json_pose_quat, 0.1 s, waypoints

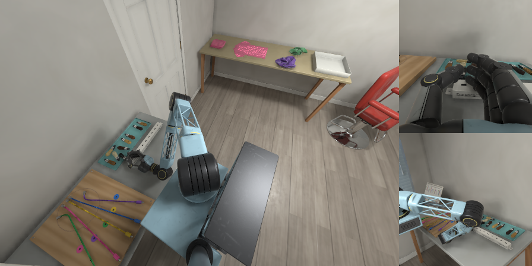R 599 15 64, 99 11 1, 11 -99 2, 4, tips 0 -15 176, 30 12 178, 0 12 178, -30 11 178. Base. Camera -25 141 969, 28 -50 -82, -87 -49 0
{"arm": {"position": [0.599, 0.015, 0.064], "rotation": [0.033, -0.703, -0.044, -0.709], "gripper": 0.004, "thumb": [0.000, -0.015, 0.176], "index": [0.030, 0.012, 0.178], "middle": [0.000, 0.012, 0.178], "ring": [-0.030, 0.011, 0.178]}, "base": [0.000, 0.000, 0.000]}

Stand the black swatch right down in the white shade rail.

{"arm": {"position": [0.601, 0.016, 0.064], "rotation": [0.031, -0.704, -0.042, -0.708], "thumb": [0.000, -0.018, 0.176], "index": [0.030, 0.016, 0.178], "middle": [0.000, 0.016, 0.178], "ring": [-0.030, 0.016, 0.178]}}
